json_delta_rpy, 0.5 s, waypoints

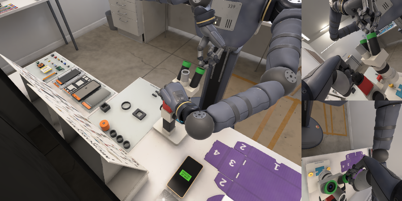R 406 51 331, 51 -6 -86, -45 83 -32, 0, tips 13 38 122, 26 52 126, 5 55 126, -10 41 61, -22 40 55. L 560 4 261, -27 -52 -81, 50 64 -58, 0, tips 21 -44 80, 20 -48 125, 6 -44 74, -10 -40 66, -22 -39 60. Base. Camera 941 233 754, -50 -42 -75, -60 80 -5

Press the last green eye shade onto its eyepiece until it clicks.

{"right": {"position": {"x": 0.7, "y": 0.1, "z": 1.1}, "rotation": {"roll": 0.1, "pitch": 0.5, "yaw": 0.0}, "grip": 0.45, "thumb": {"thumb_x": 1.8, "thumb_y": -20.1, "thumb_z": 2.6}, "index": {"index_x": -0.4, "index_y": 24.5, "index_z": 0.0}, "middle": {"middle_x": 1.0, "middle_y": 20.7, "middle_z": 0.1}, "ring": {"ring_x": -0.6, "ring_y": 0.2, "ring_z": 4.0}, "little": {"little_x": 0.9, "little_y": -0.7, "little_z": 4.2}}, "left": {"position": {"x": -1.2, "y": 2.3, "z": -3.7}, "rotation": {"roll": 0.7, "pitch": 0.0, "yaw": 0.0}, "thumb": {"thumb_x": 0.6, "thumb_y": -0.8, "thumb_z": 0.8}, "index": {"index_x": -0.4, "index_y": 15.0, "index_z": -6.3}, "middle": {"middle_x": 0.0, "middle_y": 0.3, "middle_z": -0.1}, "ring": {"ring_x": -0.1, "ring_y": -0.1, "ring_z": 0.2}, "little": {"little_x": 0.2, "little_y": -0.1, "little_z": 0.6}}, "base": {"forward": -0.1, "left": 0.0, "turn_left": 0.0}}
